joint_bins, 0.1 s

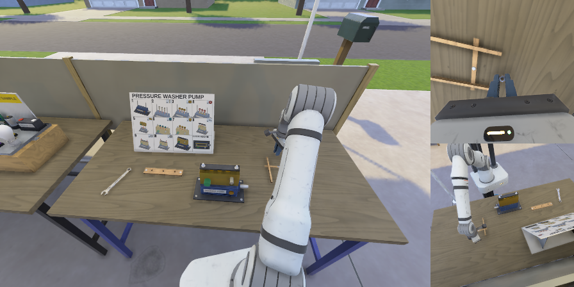R joints 31 46 85 0 48 -123, 591 -313 41, 0 0 -100, 100 5 0, 12. Torso joints 465. Base. Camera 6 134 703, 73 -13 -67, -18 -98 0

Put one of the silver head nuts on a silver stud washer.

124 118 138 129 127 118 0 128 128 128 128
